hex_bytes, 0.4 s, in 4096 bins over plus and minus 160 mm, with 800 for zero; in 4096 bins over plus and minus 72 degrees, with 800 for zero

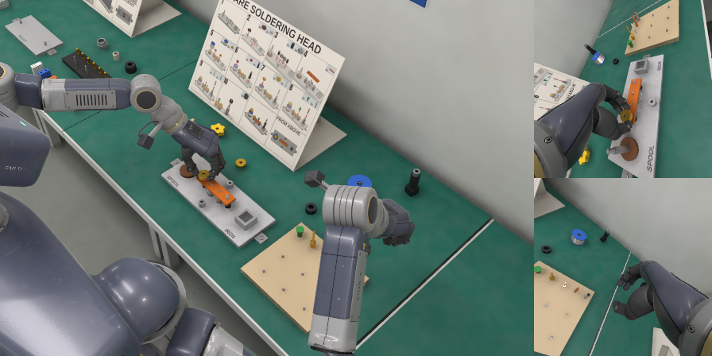R 193 905 653, 0 100 0, 74 0 67, 30, tips 15 24 124, 24 69 125, 6 69 125, -10 40 66, -22 39 59. L -151 1039 949, -1 100 0, -98 -1 19, 18, tips 15 -30 124, 24 -63 125, 6 -62 125, -10 -43 56, -22 -42 51. Base. Camera 1097, 0 74 67, 100 0 0

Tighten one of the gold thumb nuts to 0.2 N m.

800800800800800800AF28008008008008008008008008008008008008008008007FE8038027FF7F3C91F788127FA7FC800800800800800800800800800800800800800800800
